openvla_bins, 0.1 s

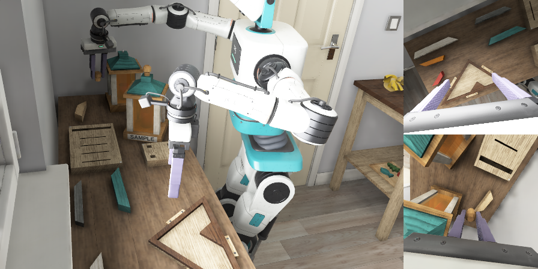R -437 -251 1627, -21 72 66, -85 20 -48, 30. L -72 104 981, -13 86 49, -7 -50 86, 128. Base. Camera 816, 8 -87 -49

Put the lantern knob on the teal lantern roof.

133 111 126 127 131 130 0 128 128 128 128 128 128 255 128 128 128
